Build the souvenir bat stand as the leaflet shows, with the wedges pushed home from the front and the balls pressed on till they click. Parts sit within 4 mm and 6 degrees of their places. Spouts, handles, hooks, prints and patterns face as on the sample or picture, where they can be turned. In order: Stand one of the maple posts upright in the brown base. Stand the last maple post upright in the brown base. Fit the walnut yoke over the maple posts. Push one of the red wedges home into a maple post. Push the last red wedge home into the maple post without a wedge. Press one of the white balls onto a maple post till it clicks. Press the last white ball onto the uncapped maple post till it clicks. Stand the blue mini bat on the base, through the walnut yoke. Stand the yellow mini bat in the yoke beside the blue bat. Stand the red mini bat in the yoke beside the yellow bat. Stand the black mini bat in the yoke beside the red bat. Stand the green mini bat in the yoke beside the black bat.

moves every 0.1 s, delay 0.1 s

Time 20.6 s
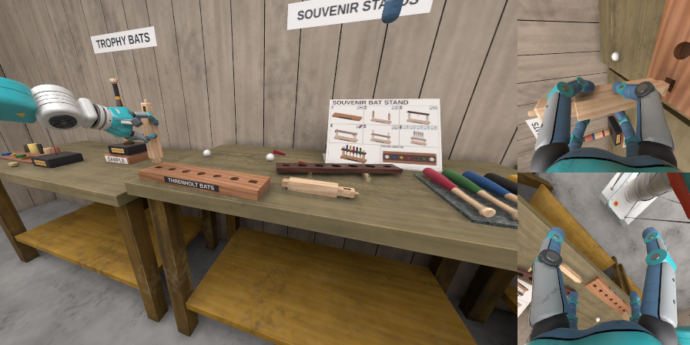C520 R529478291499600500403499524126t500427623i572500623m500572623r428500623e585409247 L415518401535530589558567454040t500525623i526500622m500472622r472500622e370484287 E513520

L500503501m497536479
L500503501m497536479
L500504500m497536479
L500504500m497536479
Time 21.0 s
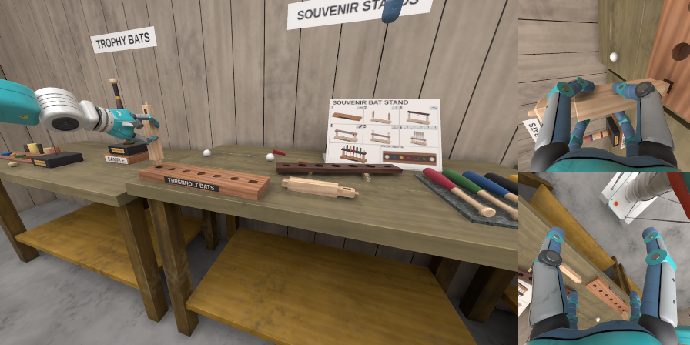C520 R529478291499600500403499524126t500427623i572500623m500572623r428500623e585409247 L415519401535531588559566453040t500525623i526500622m500472622r472500622e371485288 E513520

L500504500499500499500m497536479
L500504499m497536479
L500504499m497536479
L500504499m497536479
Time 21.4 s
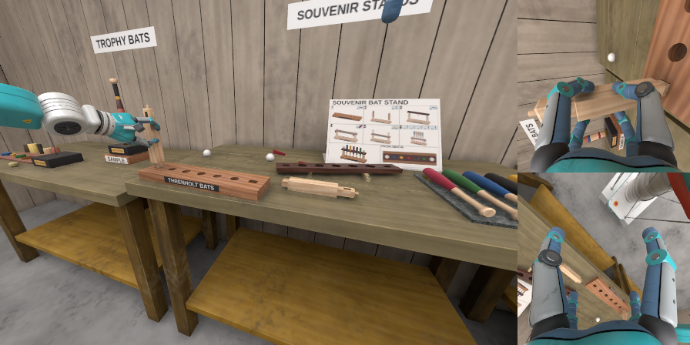C520 R529478291499600500403499524126t500427623i572500623m500572623r428500623e585409247 L415522402536531588559565453040t500525623i526500622m500472622r472500622e371486288 E513520

L499505499m497536479r536501479
L500508499m497536479
L500509499m497536479
L500510499m497536479
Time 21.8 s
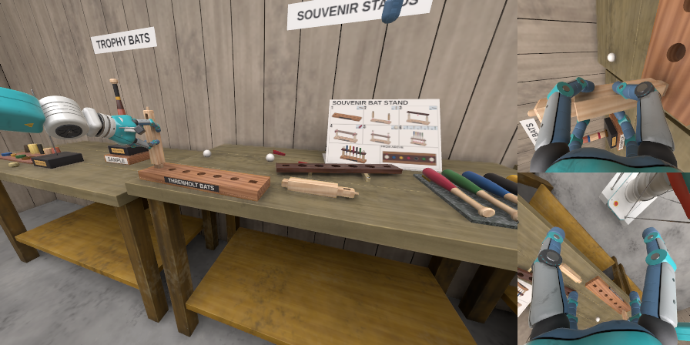C520 R529478291499600500403499524126t500427623i572500623m500572623r428500623e585409247 L415523402536531588559566453040t500525623i526500622m500472622r472500622e371488288 E513520

L500512499m497536479
L500513499m497536479
L500515499m497536479
L500515499m496536479
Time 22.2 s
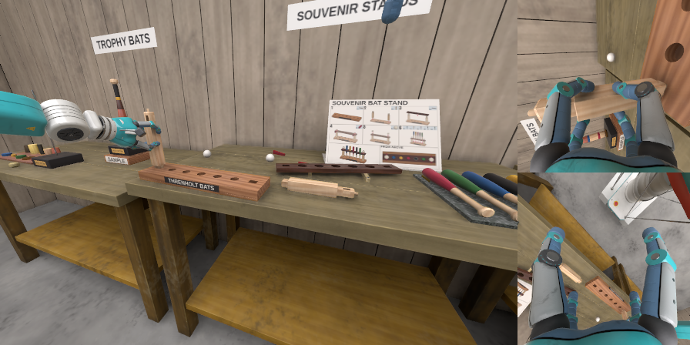C520 R529478291499600500403499524126t500427623i572500623m500572623r428500623e585409247 L415524402536530588559566454040t500525623i527500622m500472622r472500622e372489289 E513520

L500515499m496536479
L500515499m496536479
L500515499m496536479
L500515499m496536479
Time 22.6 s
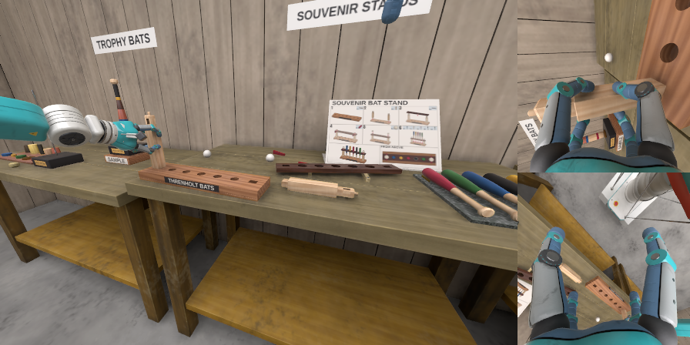C520 R529478291499600500403499524126t500427623i572500623m500572623r428500623e585409247 L415527402536530588559566454040t500525623i527500622m500472622r472500622e372491289 E513520

Lm496536479
hold
hold
hold
L498510499t500476487i468500482m500533482r533500482
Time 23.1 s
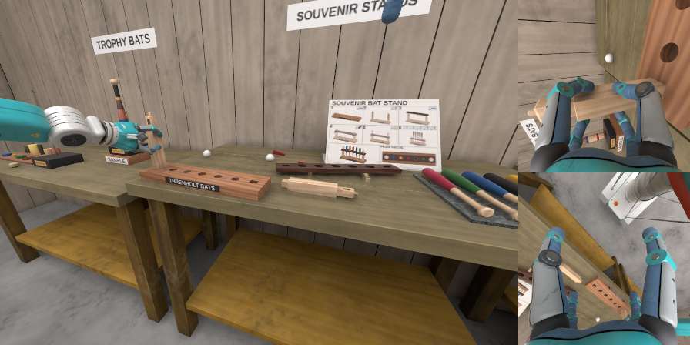C520 R529478291499600501403499524126t500427623i572500623m500572623r428500623e585409247 L415527402536529589559566454040t500525623i527500622m500472622r472500622e372492289 E513520

L499506499499500500500t500488495i484500494m500516494r516500494
L499501499t500501500i500500501m500500501r500500501
L500497499500500500500t500502500i502500500m500498500r498500500
L500497499t500503500i503500500m500498500r498500500
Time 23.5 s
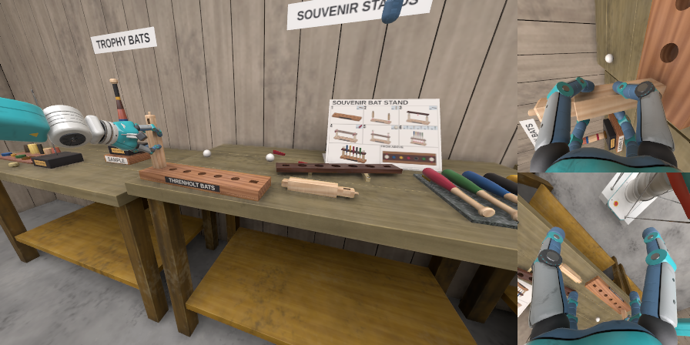C520 R529478291499600500403499524126t500427623i572500623m500572623r428500623e585409247 L415526402536530588559566454042t500526623i527500623m500471623r471500623e372491288 E513520

Lt500503499i503500499m500497499r497500499
Lt500511500i510500500m500490500r491500500
Lt500518500i518500500m500482500r482500500
Lt500514500i515500500m500486500r485500500
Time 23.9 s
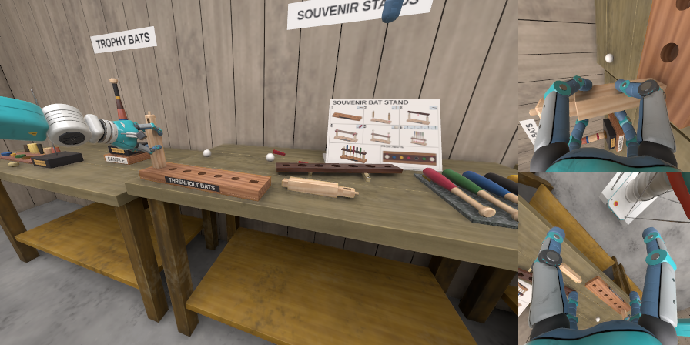C520 R529478291499600500403499524126t500427623i572500623m500572623r428500623e585409247 L415526402536530588559566454051t500532622i532500623m500467623r467500623e372491288 E513520

Lt500507500i508500500m500493500r493500500
Lm500499500
hold
Lr501500500
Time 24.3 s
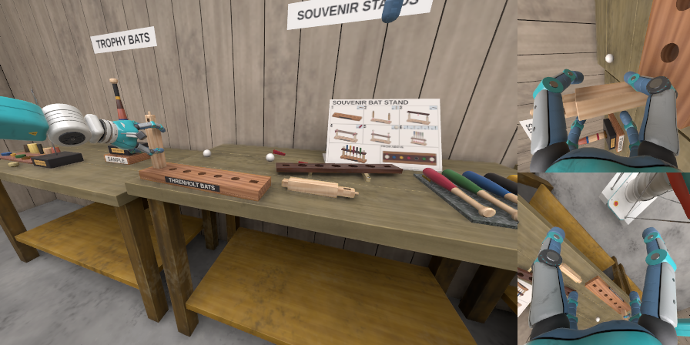C520 R529478291499600500403499524126t500427623i572500623m500572623r428500623e585409247 L415526402536530588559566454077t500545623i545500623m500455623r454500623e372491288 E513520

hold
hold
L496498490
L494498478499500500500
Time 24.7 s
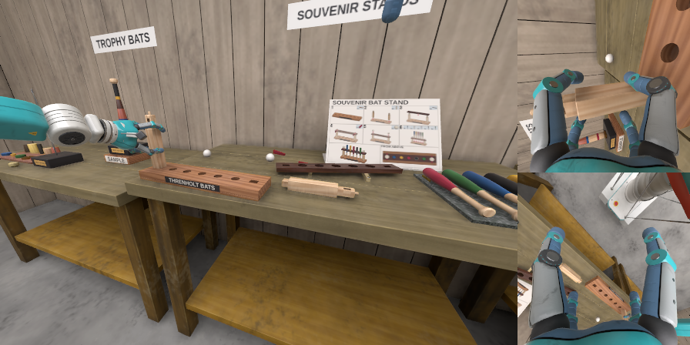C520 R529478291499600500403499524126t500427623i572500623m500572623r428500623e585409247 L415526402536530588559566454076t500545623i545500623m500455623r455500623e372491288 E513520

L498498463495499498500
L506497451491497496500
L520497447485495494500
L532498449480493491500
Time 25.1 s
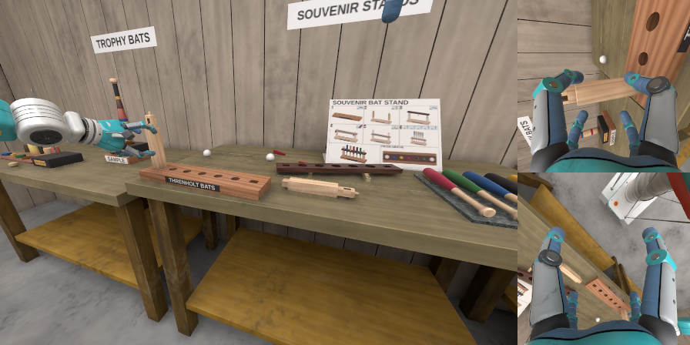C520 R529478291499600500403499524126t500427623i572500623m500572623r428500623e585409247 L415526387535535587562560450076t500545623i545500623m500455623r455500623e363492277 E513520

L537498452478491491500
L536498454479491492500
L527498465484493494500
L517499477490495496500
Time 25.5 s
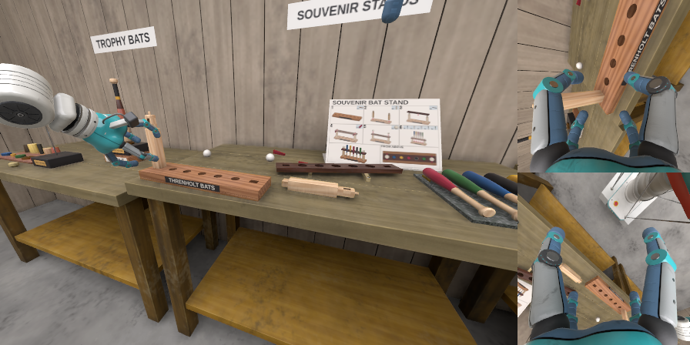C520 R529478291499600500403499524126t500427623i572500623m500572623r428500623e585409247 L431526363531558575576533444076t500545623i545500623m500455623r455500623e361489274 E513520

L508499489495497498500
L503499496
hold
hold
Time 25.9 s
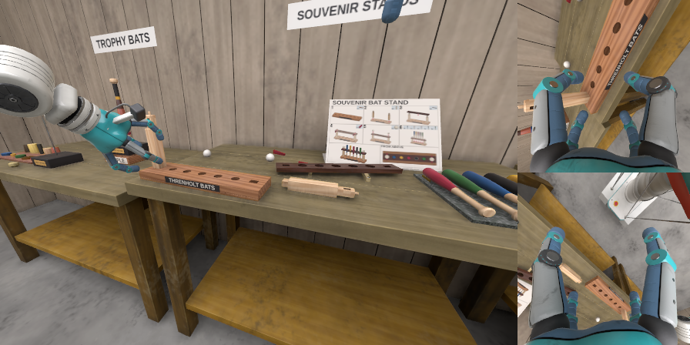C520 R529478291499600500403499524126t500427623i572500623m500572623r428500623e585409247 L434526359529563572579527445076t500545623i545500623m500455623r455500623e361489274 E513520

hold
B498500507
B496500518
B493500533
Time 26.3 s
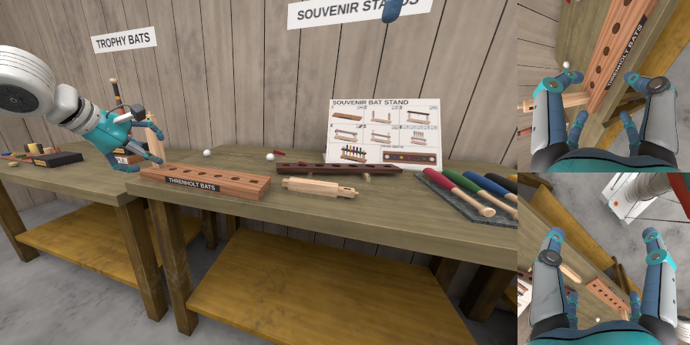C520 R529478291499600500403499524126t500427623i572500623m500572623r428500623e585409246 L434526359529563572579527444076t500545623i545500623m500455623r455500623e361489274 E513520

L498498498 B490501545
L498498498 B487502556
R499499500 B485503567
L499499500 B484504577
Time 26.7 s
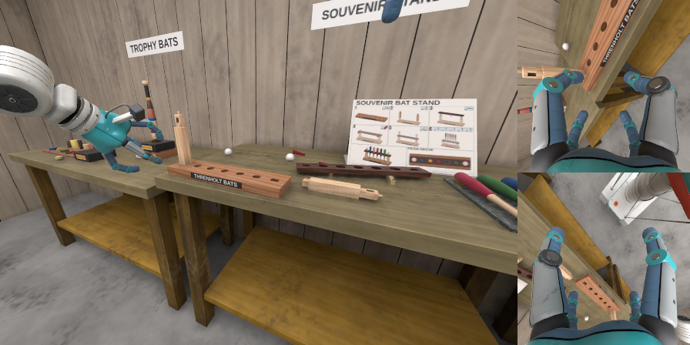C520 R529478291499600500403499524126t500427623i572500623m500572623r428500623e585409247 L433526359529563572579527445076t500545623i545500623m500455623r455500623e361489274 E513520

R499499500 B484506584
L499499500 B483507590
B483508594
B484510595
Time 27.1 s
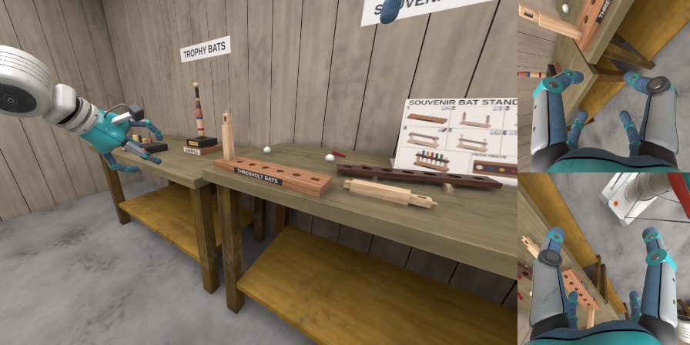C520 R528478291499600500403499524126t500427623i572500623m500572623r428500623e585409247 L433526359529563572579527444076t500545623i545500623m500455623r455500623e361489274 E513520

R499499500 B486512592
L500499500 B488514586
B491515577
R501499500 B494517563
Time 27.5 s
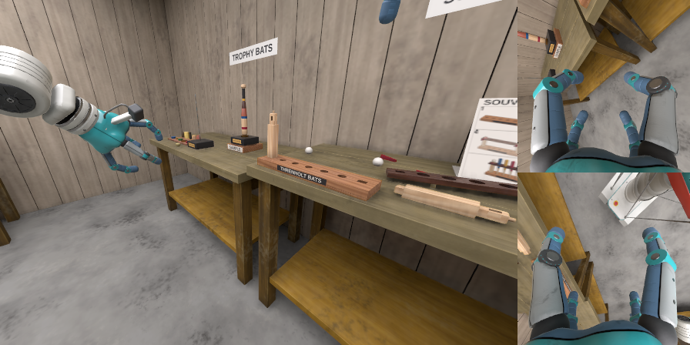C520 R528478291499600500403499524126t500427623i572500623m500572623r428500623e584409249 L433526358529563572579527445076t500545623i545500623m500455623r455500623e360488270 E513520

L501499501 B497518545
B500519526
R501499500 L502499501
R501499500
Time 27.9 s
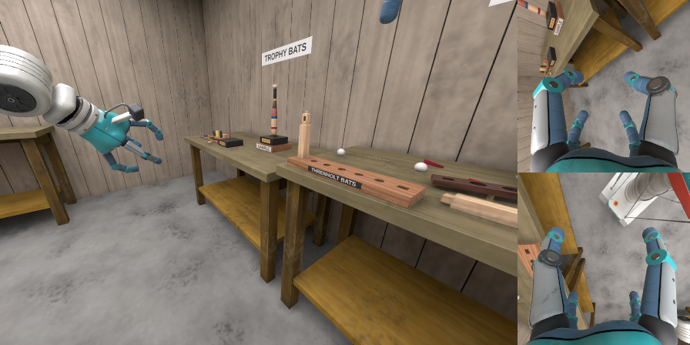C520 R528478291499600500403499524126t500427623i572500623m500572623r428500623e585409247 L433526359529563572579527445076t500545623i545500623m500455623r455500623e361489274 E513520

hold
L500498499
hold
hold
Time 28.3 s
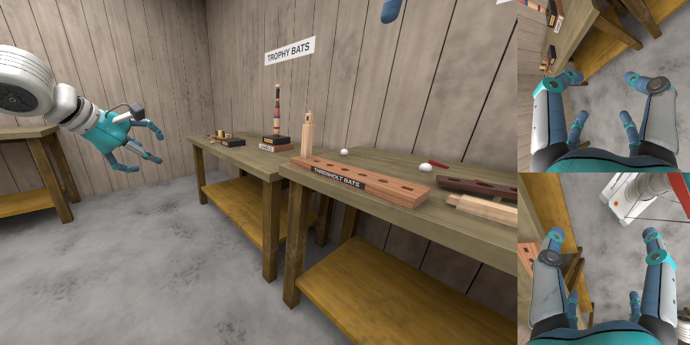C520 R528478291499600500403499524126t500427623i572500623m500572623r428500623e585409247 L434526359529563572579527445076t500545623i545500623m500455623r455500623e361489274 E513520

L500499499
hold
hold
R508503502501496500500t500502500i498500500m500498500r502500500 B500500500
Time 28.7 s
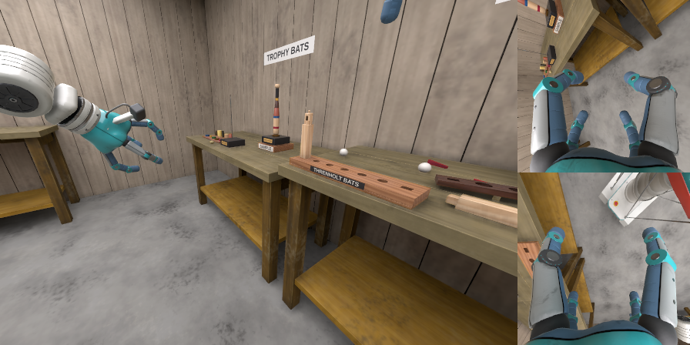C520 R528478291499600500403499524126t500427623i572500623m500572623r428500623e585409247 L434526359529563572579527445076t500545623i545500623m500455623r455500623e361489274 E513520

R519509506502492501500t500511500i489500500m500489500r511500500
R533516510503486501500t500512500i488500500m500488500r512500500
R545522515504481501500t500510499i489500499m500489499r511500499
R550525517504478501500t500507499i490500499m500490499r510500499
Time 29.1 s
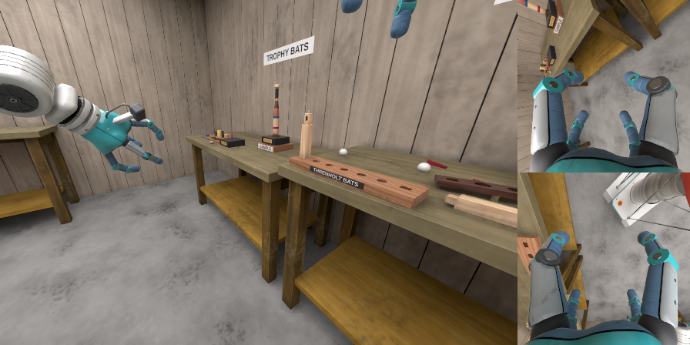C520 R539483295498600504400497508111t500438623i562500624m500562624r438500624e597414247 L434526359529563572579527445076t500545623i545500623m500455623r455500623e361489274 E513520

R550525518504477501500t500506500i489500500m500489500r511500500
R550525518505477500500t500505500i488500500m500488500r512500500 L499498499
R551526517506477500500t500506500i495500500m500495500r505500500
R552526517506477500500t500507500i495500500m500495500r505500500
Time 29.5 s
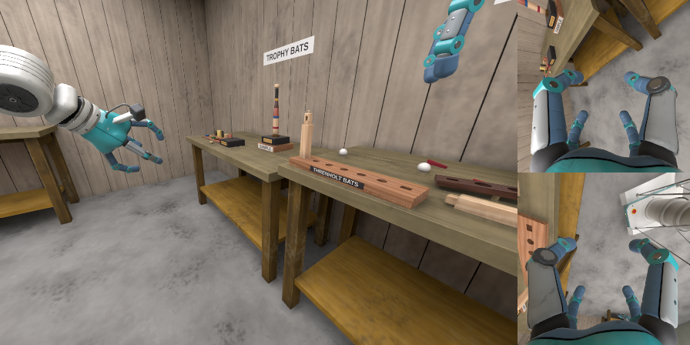C520 R558494302494600508403496477093t500445623i551500623m500551623r449500623e609423246 L434526359529563572579527444076t500545623i545500623m500455623r455500623e361489274 E513520

R552526518506478499500t500508500i496500500m500496500r504500500e526524491
R551525518506478499500t500499500i495500500m500495500r505500500e522523491
R551525518507477499500t500508499i481500497m500481497r519500497e520524492
R552526518507477498500t500502500i499500500m500499500r501500500
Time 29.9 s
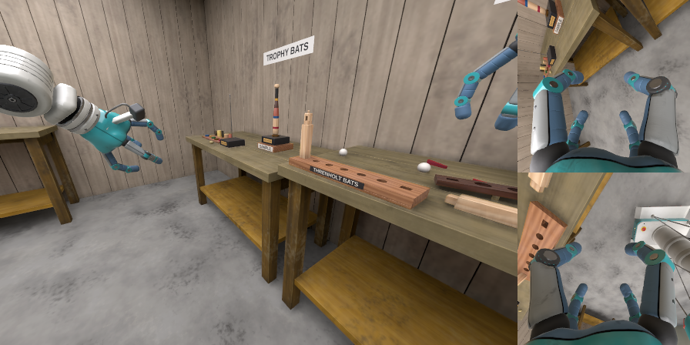C520 R581506310491599513416499446081t500452623i546500623m500546623r454500623e621434242 L434526359529563572579527444076t500545623i545500623m500455623r455500623e361489274 E513520

R552525518507477497500t500504500
R550525518507478498500
R551525518508478498500
R552525518508478497500
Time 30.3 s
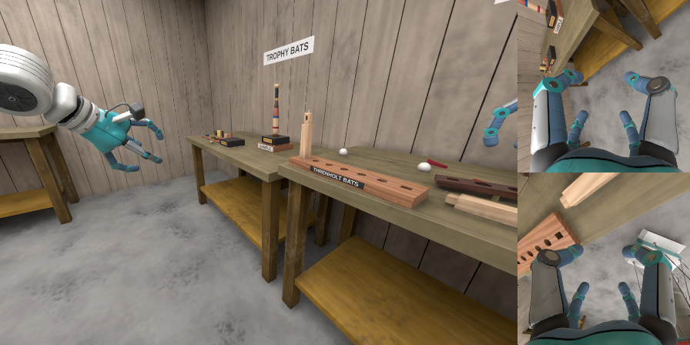C520 R604518318487597519439507421075t500455623i543500623m500543623r457500623e628445240 L434526359529563572579527445076t500545623i545500623m500455623r455500623e361489274 E513520

R550525517508478496500
R546530516507479496500
R539533514506483496500
R523530508504490498500
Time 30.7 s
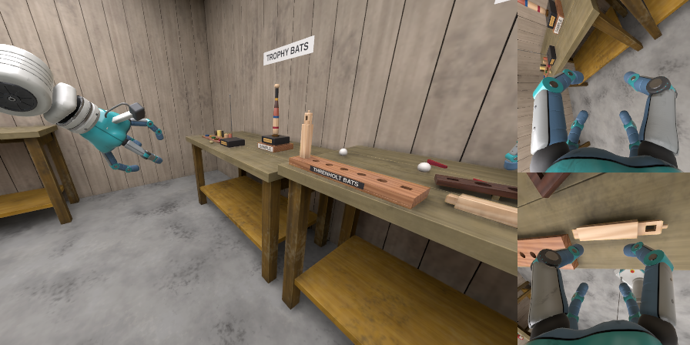C520 R626530325484596524468518407076t500455623i544500623m500544623r456500623e631458243 L434526359529563572579527444076t500545623i545500623m500455623r455500623e361489274 E513520

R507522502
R500511500
hold
hold
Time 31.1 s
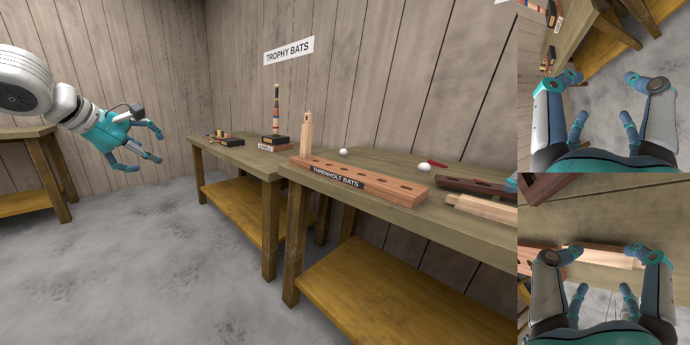C520 R632541328483595526476522405076t500455623i544500623m500544623r456500623e631466246 L434526359529563572579527445076t500545623i545500623m500455623r455500623e361489274 E513520

hold
R499501499500500499500
R499506499
R499513499499499499500
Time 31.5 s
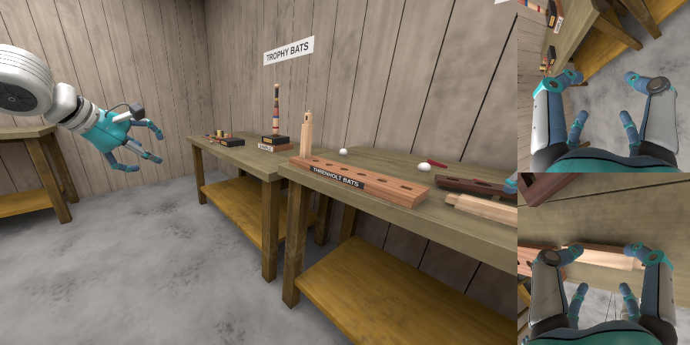C520 R631541328484595526476522405076t500455623i544500623m500544623r456500623e631466246 L434526359529563572579527445076t500545623i545500623m500455623r455500623e361489274 E513520

R499518499
R499519498
R500517498
R500511500
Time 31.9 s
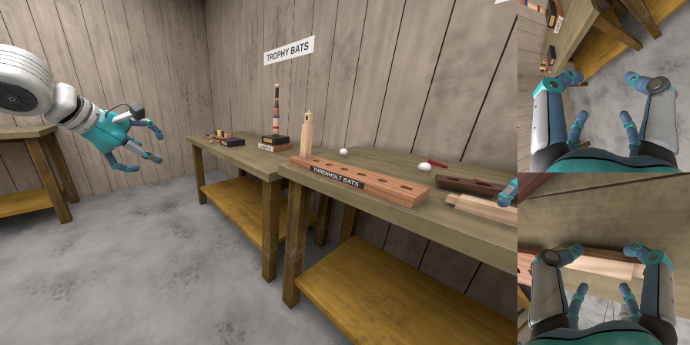C520 R631549327484596525477521405076t500455623i544500623m500544623r456500623e630470247 L434526359529563572579527445076t500545623i545500623m500455623r455500623e361489274 E513520

R500507500e497501504
Re498498502 L500499500
hold
hold
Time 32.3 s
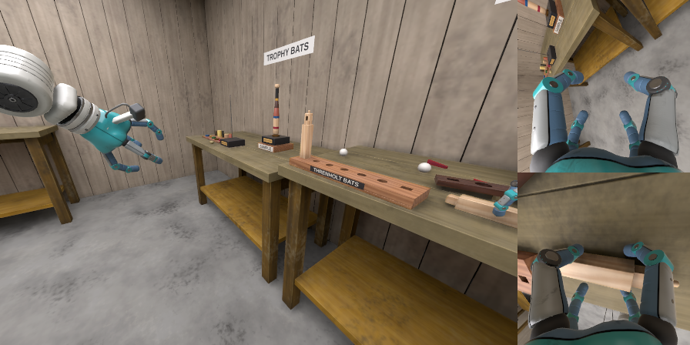C520 R631553327484596525477521405076t500455623i544500623m500544623r456500623e629472248 L434526359529563572579527445076t500545623i545500623m500455623r455500623e361489274 E513520

L500498499
Rt500504500i496500500m500496500r504500500
Rt500505500i495500500m500495500r505500500
Rt500505500i495500500m500495500r505500500
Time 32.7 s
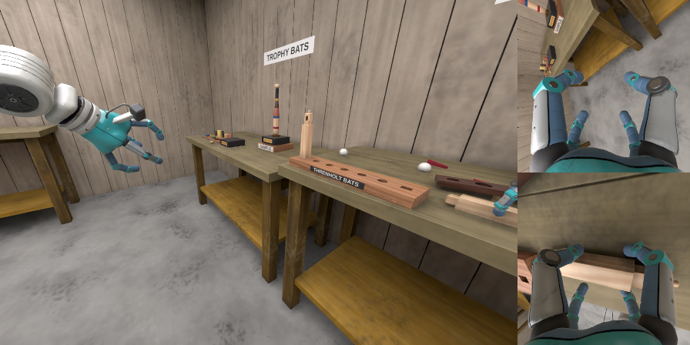C520 R631553327484596525477521405075t500456623i544500623m500544623r456500623e629472248 L434526359529563572579527445076t500545623i545500623m500455623r455500623e361489274 E513520

Rt500505500i495500500m500495500r505500500
Rt500505500i495500500m500495500r505500500
Rt500505500i495500500m500495500r505500500
Rt500505500i495500500m500495500r505500500
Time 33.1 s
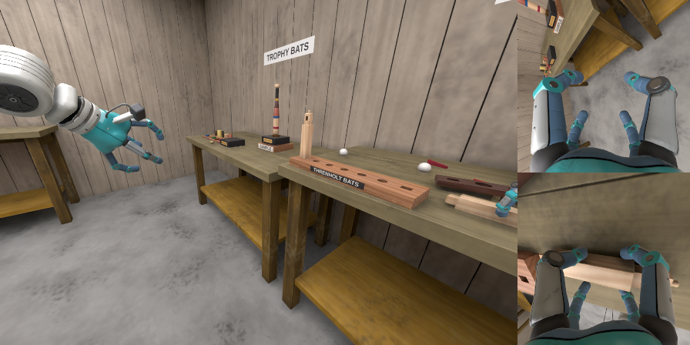C520 R631553327484596525477521405063t500462623i538500623m500538623r462500623e629472248 L434526359529563572579527445076t500545623i545500623m500455623r455500623e361489274 E513520

Rt500505500i495500500m500495500r505500500
Rt500505500i495500500m500495500r505500500
Rt500505500i495500500m500495500r505500500
Rt500505500i495500500m500495500r505500500
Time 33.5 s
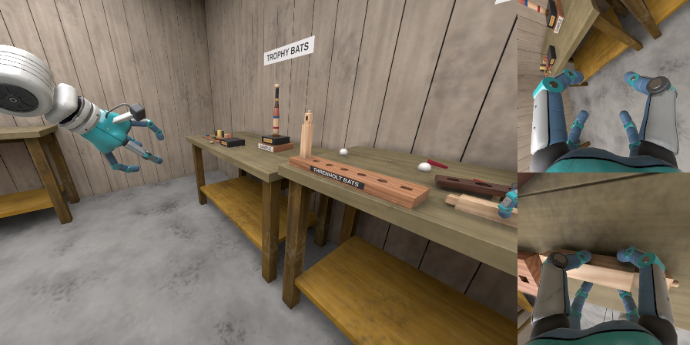C520 R631553327484596525477521405050t500469623i532500623m500532623r468500623e629472248 L434526359529563572579527445076t500545623i545500623m500455623r455500623e361489274 E513520

Rt500502500i495500500m500495500r505500500
Ri499500500m500499500r501500500
Rt500511496i485500494m500485494r515500494
Rt500521491i471500486m500471486r529500486
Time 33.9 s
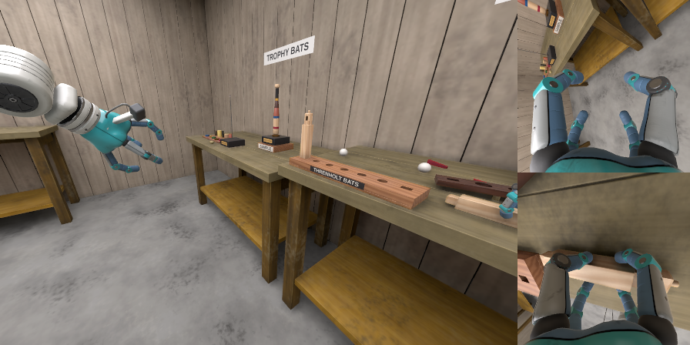C520 R631553327484596525477521405047t500470623i530500624m500530624r470500624e629472248 L434526359529563572579527445076t500545623i545500623m500455623r455500623e361489274 E513520

Rt500528486i463500478m500463478r537500478
hold
Rt500525487i466500480m500465480
hold
